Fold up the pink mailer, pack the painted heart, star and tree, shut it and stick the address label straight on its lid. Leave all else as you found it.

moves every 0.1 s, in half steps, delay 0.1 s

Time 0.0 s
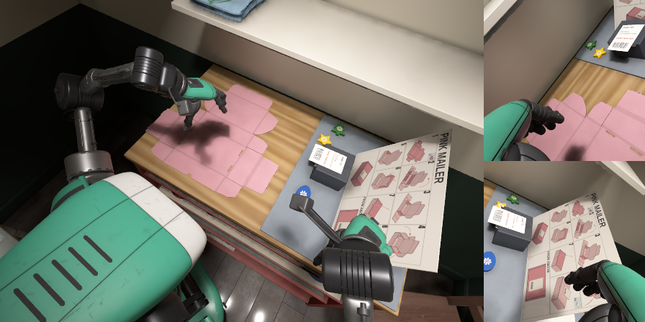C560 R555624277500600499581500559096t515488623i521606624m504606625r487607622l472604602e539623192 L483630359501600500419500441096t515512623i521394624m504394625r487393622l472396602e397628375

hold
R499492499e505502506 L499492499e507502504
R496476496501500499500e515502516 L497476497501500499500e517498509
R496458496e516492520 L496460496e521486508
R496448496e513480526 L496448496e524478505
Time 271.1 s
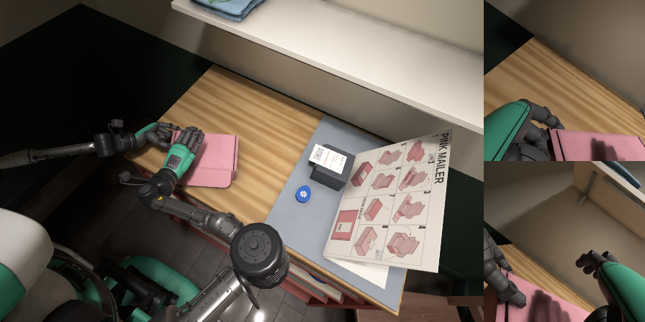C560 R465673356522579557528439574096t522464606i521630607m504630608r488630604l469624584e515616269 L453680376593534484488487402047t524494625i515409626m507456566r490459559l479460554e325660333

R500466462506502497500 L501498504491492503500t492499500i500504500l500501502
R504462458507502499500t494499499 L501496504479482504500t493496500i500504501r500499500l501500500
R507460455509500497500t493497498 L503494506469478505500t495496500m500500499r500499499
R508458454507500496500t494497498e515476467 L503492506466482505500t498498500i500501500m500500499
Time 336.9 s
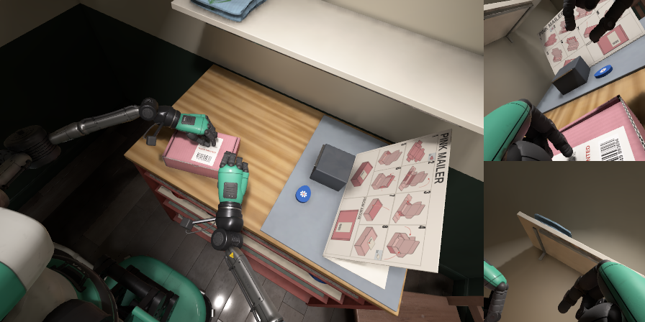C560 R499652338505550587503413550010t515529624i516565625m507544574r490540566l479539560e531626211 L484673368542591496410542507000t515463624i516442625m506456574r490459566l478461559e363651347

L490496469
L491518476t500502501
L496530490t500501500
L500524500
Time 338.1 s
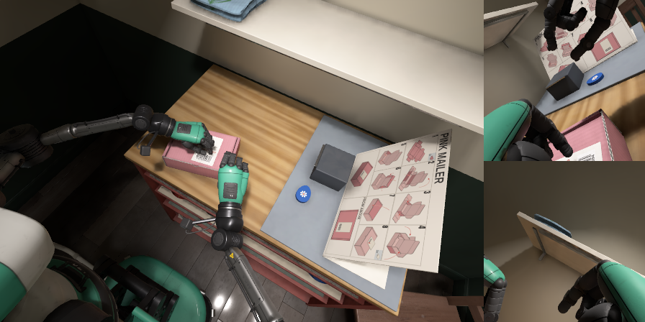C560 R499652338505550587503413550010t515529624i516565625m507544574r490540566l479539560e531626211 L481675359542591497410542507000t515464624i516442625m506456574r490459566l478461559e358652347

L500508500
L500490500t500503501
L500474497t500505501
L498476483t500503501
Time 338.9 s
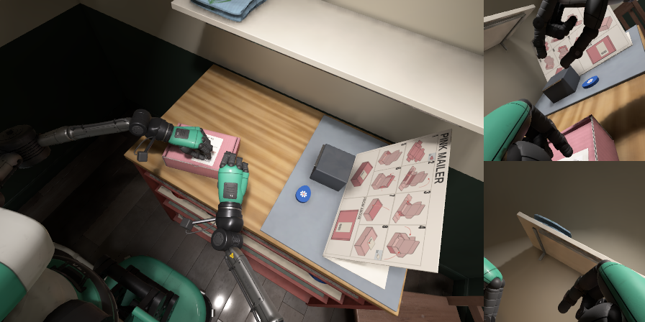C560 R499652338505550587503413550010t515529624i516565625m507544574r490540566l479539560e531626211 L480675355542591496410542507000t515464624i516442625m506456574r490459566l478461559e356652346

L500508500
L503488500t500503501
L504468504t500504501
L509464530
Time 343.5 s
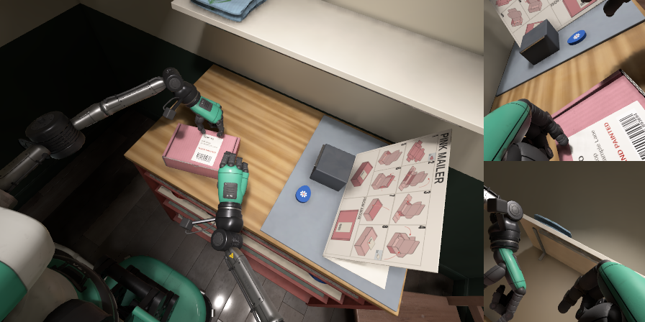C560 R499652338505550587503413550010t515529624i516565625m507544574r490540566l479539560e531626210 L484671378500600500402500519023t515480625i515426625m506456574r490459566l478461559e389635345

L500520500
L500522500
L500520500
L500514500
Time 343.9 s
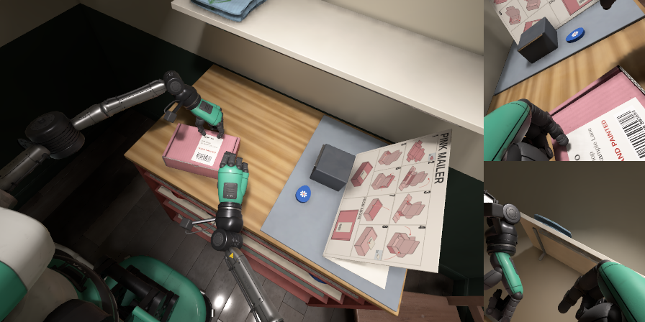C560 R499652338505550587503413550010t515529624i516565625m507544574r490540566l479539560e531626210 L484674378500600500402500519023t515480625i515426625m506456574r490459566l478461559e388636345

L499508499
L497506500
hold
hold
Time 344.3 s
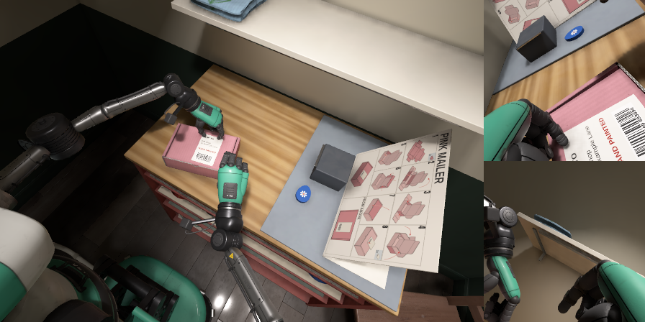C560 R499652338505550587503413550010t515529624i516565625m507544574r490540566l479539560e531626210 L484675378501600500402501519023t515480625i515426625m506456574r490459566l478461559e388636345

L499508501500500497500
L497510500499500493500
L497512500
hold
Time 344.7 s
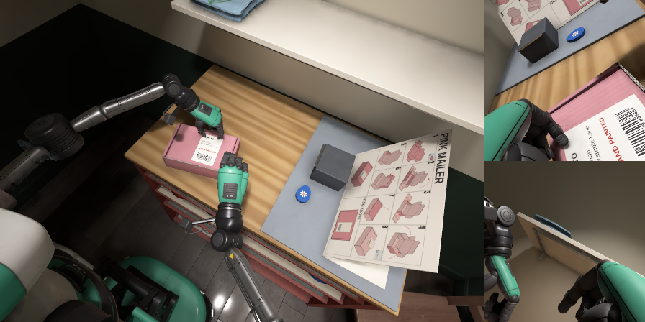C560 R498652338505550587503413549010t515529624i516565625m507544574r490540566l479539560e531626210 L484675378504600500402504519023t514479624i515426625m506456574r490459566l478461559e386638346

Lt501501500
hold
L500510500t501501500
L499496499499500501500
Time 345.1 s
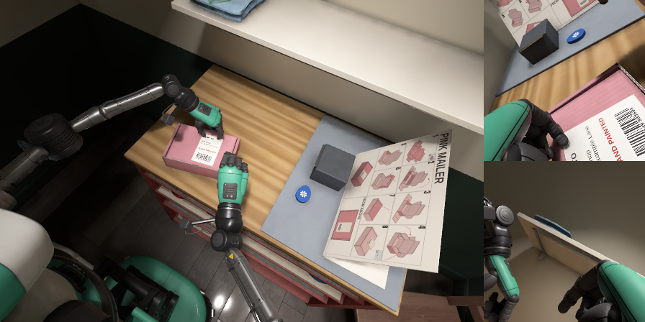C560 R499652338505550587503413550010t515529624i516565625m507544574r490540566l479539560e531626210 L484675377504600500402504519023t514480624i515426625m506456574r490459566l478461559e386637346

L499484493500500503500t502501501
L496484481503500506500
L492496471501500507500t500500501
L494512479500500506500t499499500
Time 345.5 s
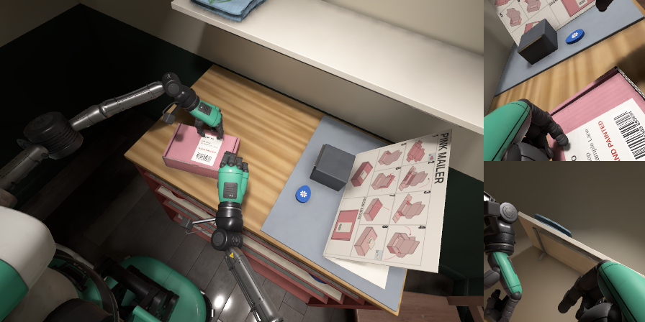C560 R499652338505550587503413550010t515529624i516565625m507544574r490540566l479539560e531626210 L483674375500600500402500519024t516481625i515426625m506456574r490459566l478461559e385636346

L497524491
L500518500500500497500
L499512501499500493500
L496512501497500494500
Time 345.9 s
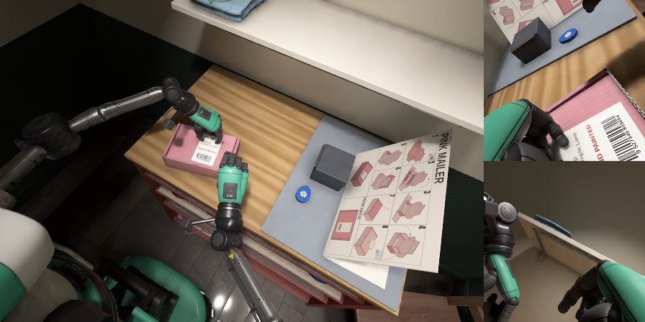C560 R499652338505550587503413549010t515529624i516565625m507544574r490540566l479539560e531626210 L483676373501600500402501519023t515480625i515428625m506456574r490459566l478461559e383638347

L497508500497500494500
L499496499499500499500t501501500
L500482494500500503500
L496482481503500506500
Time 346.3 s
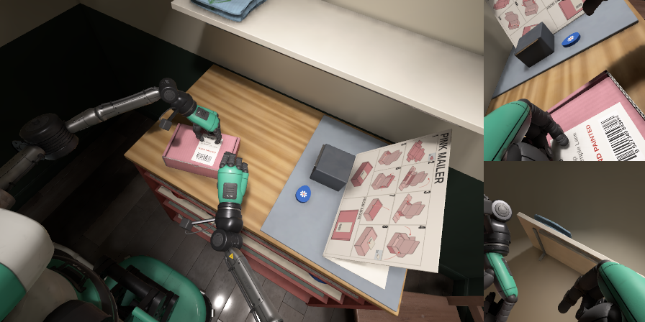C560 R499652338505550587503413550010t515529624i516565625m507544574r490540566l479539560e531627210 L482675373502600499402502519023t515479624i515427625m506456574r490459566l478461559e382638347

L492496471501500507500e490488504
L494516479500500506500
L497524491
L499518499500500497500
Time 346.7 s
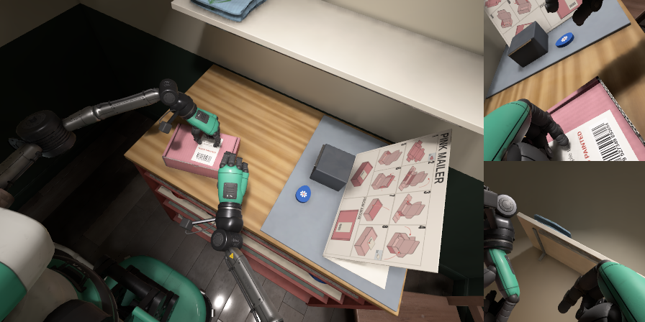C560 R499652338505550587503413549010t515529624i516565625m507544574r490540566l479539560e531626210 L481675368498600500402498519024t515480624i515427625m506456574r490459566l478461559e381638347

L497510503500500494500
L497510503497500494500
L499506501497500494500
L499494499499500499500
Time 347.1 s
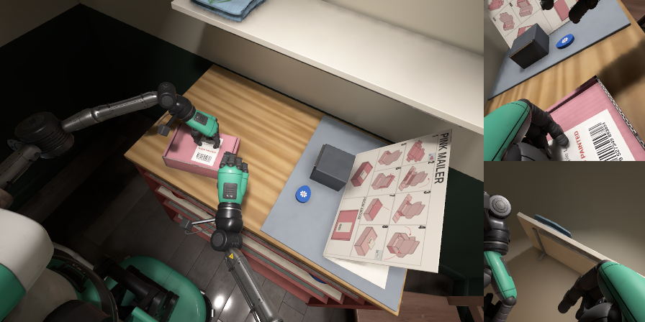C560 R498652338505550587503413550010t515529624i516565625m507544574r490540566l479539560e531626210 L481676368503600499402503519023t515479624i515427625m506456574r490459566l478461559e379639348

L497482494500500503500t500501500
L496482481501500507500
L492496471503500509500
L494514479
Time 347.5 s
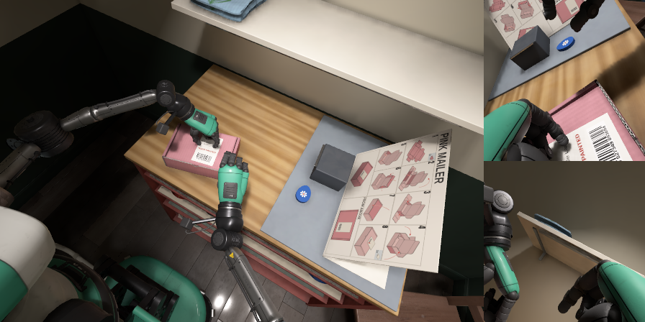C560 R499652338505550587503413550010t515529624i516565625m507544574r490540566l479539560e531626210 L480673366500600500402500519024t515480624i515426625m506456574r490459566l478461559e378637348

L497524491
L499518499499500496500
L499510501497500494500
L497508503497500494500
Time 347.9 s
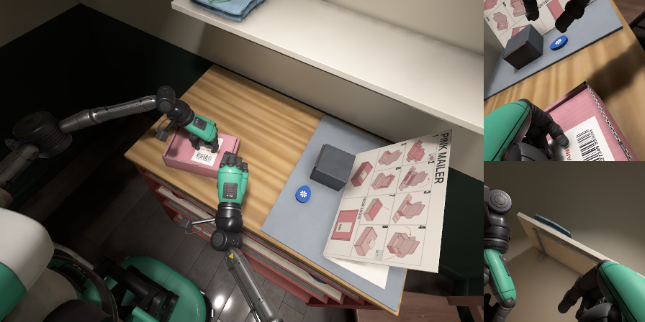C560 R499652338505550587503413550010t515529624i516565625m507544574r490540566l479539560e531626210 L480676364501600500402501518024t515481624i515427625m506456574r490459566l478461559e376640348

L499506501499500496500t500499500
L499492499
L499480493500500503500
L496482481501500507500
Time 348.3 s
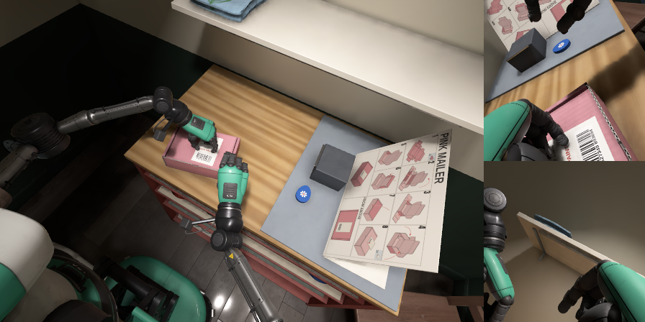C560 R499652338505550587503413550010t515529624i516565625m507544574r490540566l479539560e531626210 L479675364503600499402503518023t515480624i515427625m506456574r490459566l478461559e376639349

L492496471503500509500
L494514479e494496503
L497522491
L497518500500500497500
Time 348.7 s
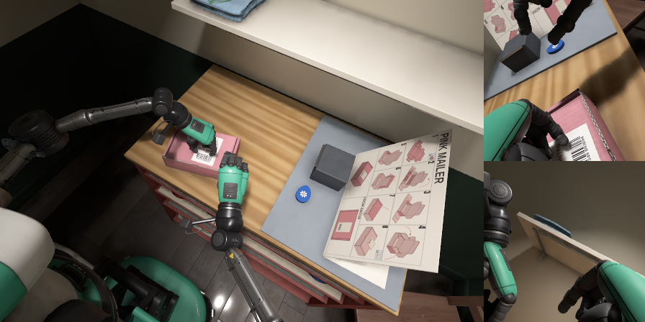C560 R499652338505550587503413550010t515529624i516565625m507544574r490540566l479539560e531627210 L478675359498600501402498518023t515480624i515427625m506456574r490459566l478461559e375638349

L499508501497500494500
L497508503497500494500
L499504501499500493500
L499492499500500497500
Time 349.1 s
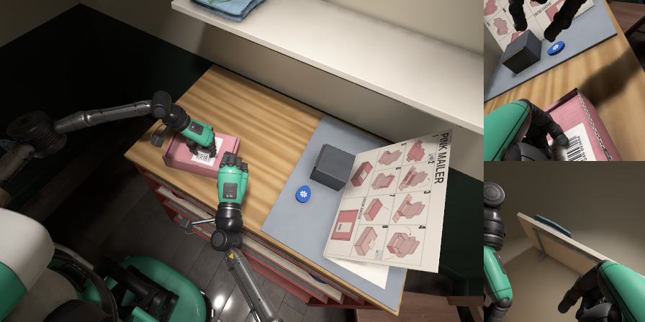C560 R499652338505550587503413550010t515529624i516565625m507544574r490540566l479539560e531627210 L478676359503600499402503518023t515479624i515427625m506456574r490459566l478461559e372640349

L497480494501500504500t500501500
L496482481501500507500
L494496470501500507500
L494514479500500506500
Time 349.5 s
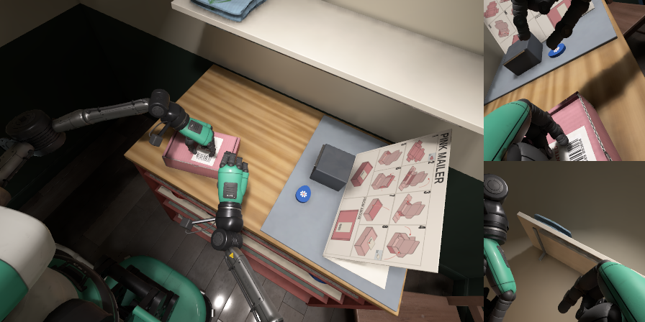C560 R499652338505550587503413550010t515529624i516565625m507544574r490540566l479539560e531627210 L478674357500600500402500518024t515480624i515426625m506456574r490459566l478461559e373638349

L496522493
L499518501500500497500
L499508501500500494500
L499506501499500493500
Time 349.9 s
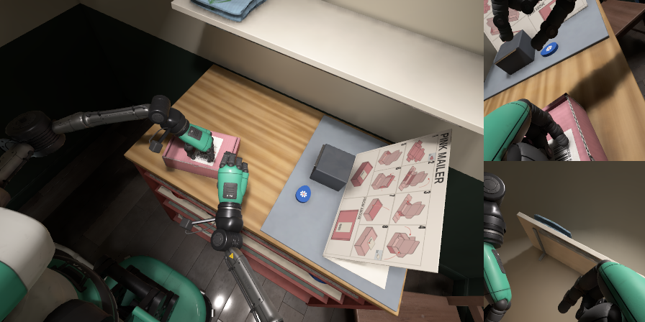C560 R499652338505550587503413550010t515529624i516565625m507544574r490540566l479539560e531627210 L477676355501600500402500518024t515480624i516427625m506456574r490459566l478461559e371640349

L499504501497500494500
L499490501499500499500t500499500
L500478500501500504500
L501478499
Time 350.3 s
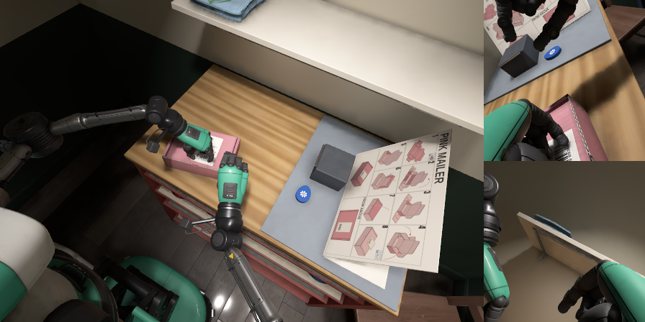C560 R499652338505550587503413550010t515529624i516565625m507544574r490540566l479539560e531627210 L477675355503600499402503518024t515480624i515427625m506456574r490459566l478461559e371640349

L501490499
hold
hold
Rt500497500i499503500 L481470509499498490500t500503500i500497500
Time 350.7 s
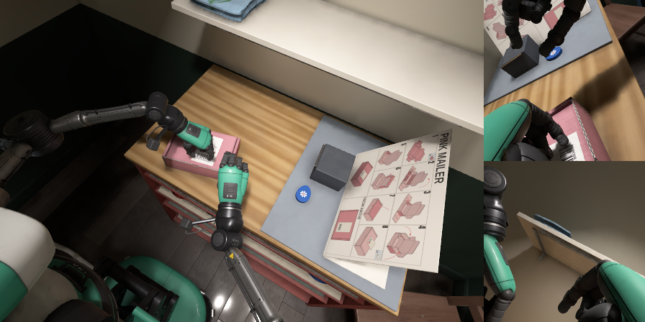C560 R499652338505550587503413550010t515529624i516565625m507544574r490540566l479539560e531627210 L477673355501600500402502518023t515480624i515427625m506456574r490459566l478461559e371639349

Rt500491500i499509500 L464440520496496481500t500507500i500493500e442490505
Rt500486500i499514500 L445432532495494477500e423492503
Rt500487500i500513500 L435440539495494474500e418500498
L425450546495492474500
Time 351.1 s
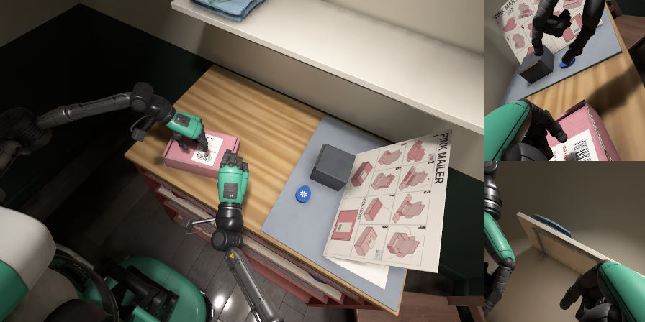C560 R499652338505550587503413550026t515519625i515575625m507544574r490540566l479539560e531626210 L469662360515599498402515515032t515486624i515420625m506456574r490459566l478461559e357638350

L419456551496492476500
L418462553496494476500
L422464549498494477500
L452478531498496486500
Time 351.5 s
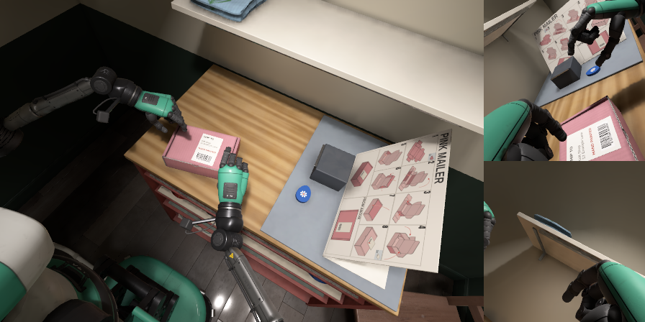C560 R499652338505550587503413550034t515513625i515580625m507544574r490540566l479539560e531626210 L453652371534594497406534509034t515486624i515420625m506456574r490459566l478461559e338640346

L483492511
hold
hold
hold
